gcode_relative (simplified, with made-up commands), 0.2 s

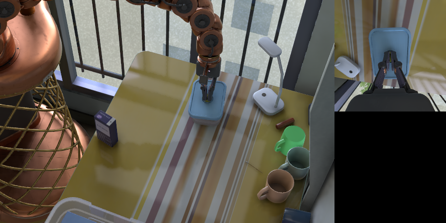R 529 492 86, 23 -14 -96, -73 -68 -7, 4. Camera 1299 -259 1442, -47 36 -80, 60 80 1

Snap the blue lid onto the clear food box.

G91 G1 X0.4 Y2.7 Z-2.1 A0.0 B0.0 C0.0 S0.0
